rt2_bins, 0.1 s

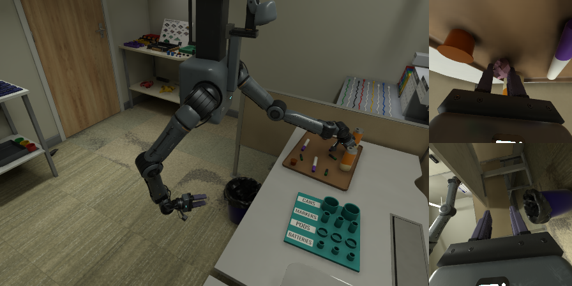R 32 -144 533, 78 62 -10, -8 -6 -100, 41. L 779 325 748, 54 36 -76, -55 83 0, 31. Base. Camera 349 -1094 1581, -23 80 -56, 95 30 4

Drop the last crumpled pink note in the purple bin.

0 128 128 128 128 128 128 145 119 127 141 128 128 130 186 128 128 128
